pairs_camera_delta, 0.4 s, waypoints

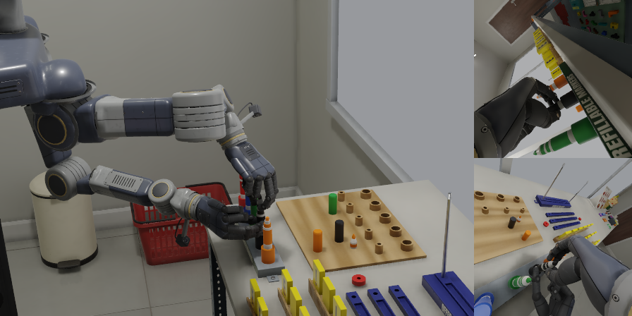R 49 97 1690, 3 91 40, 72 26 -64, 13, tips 14 33 124, 24 62 125, 6 59 125, -10 43 56, -22 42 51. L 49 148 1711, 100 -1 8, -8 -40 91, 12, tips 15 -33 124, 24 -60 126, 7 -60 125, -10 -43 56, -22 -41 51. Base. Camera 905, -4 -91 -41

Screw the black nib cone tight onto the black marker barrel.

R: position x=-2 y=+1 z=-2 rotation rx=-1.3 ry=-42.9 rz=-18.8 grip=+4 thumb thumb_x=+0 thumb_y=-1 thumb_z=+0 index index_x=+0 index_y=+1 index_z=+0 middle middle_x=+0 middle_y=+2 middle_z=+0 ring ring_x=+0 ring_y=+0 ring_z=+0 little little_x=+0 little_y=+0 little_z=+0 | L: position x=-1 y=+0 z=-1 rotation rx=+0.1 ry=+0.0 rz=+0.0 grip=-12 thumb thumb_x=+2 thumb_y=-19 thumb_z=-7 index index_x=-2 index_y=+12 index_z=-4 middle middle_x=-1 middle_y=+10 middle_z=-4 ring ring_x=+0 ring_y=+0 ring_z=+0 little little_x=+0 little_y=+0 little_z=+0 | base forward=+0 left=+0 turn_left=+0.0
